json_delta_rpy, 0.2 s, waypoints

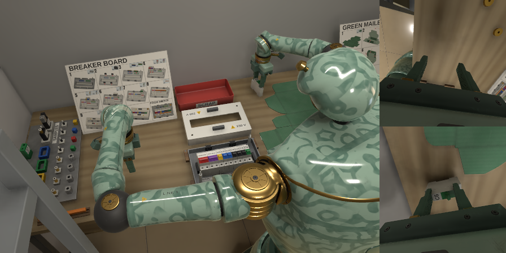R 648 -263 867, 0 0 -100, -99 12 0, 44. L 468 432 951, 0 0 -100, 95 -31 0, 64. Base. Camera -158 508 1761, 60 -30 -74, -49 -87 -5

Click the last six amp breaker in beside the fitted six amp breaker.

{"right": {"position": {"x": -19.5, "y": 17.2, "z": 43.3}, "rotation": {"roll": 0.0, "pitch": 0.0, "yaw": -0.5}, "grip": 0.30}, "left": {"position": {"x": -0.4, "y": 0.1, "z": 0.3}}, "base": {"forward": 0.0, "left": 0.1, "turn_left": 0.0}}
